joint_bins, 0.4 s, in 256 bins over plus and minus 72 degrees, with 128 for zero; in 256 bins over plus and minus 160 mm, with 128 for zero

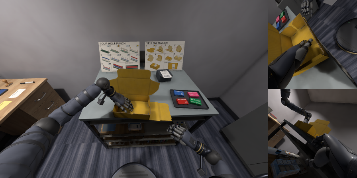R joints -33 25 14 99 135 -62 -119, 340 -251 798, 59 59 -55, 30 47 83, 55, tips 15 12 124, 21 82 126, 4 82 125, -12 81 122, -27 83 109. L joints 50 30 -53 96 73 -88 -44, 492 99 875, 4 23 -97, 9 97 23, 29, tips 56 -104 74, 27 -143 97, 4 -153 102, -17 -145 97, -40 -123 85. Torso joints 695. Base. Head -2 44. Camera 130 -3 1411, 72 -2 -69, -3 -100 0

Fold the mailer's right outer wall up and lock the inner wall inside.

136 129 125 131 122 132 128 147 128 128 128 128 128 128 128 128 128 128 128 128 128 128 128 128 128 128 128 128 128 128 37 128 128 128 128 128 128 129 127 127 128 128 128 128 128 128 128 128 128 128 128 128
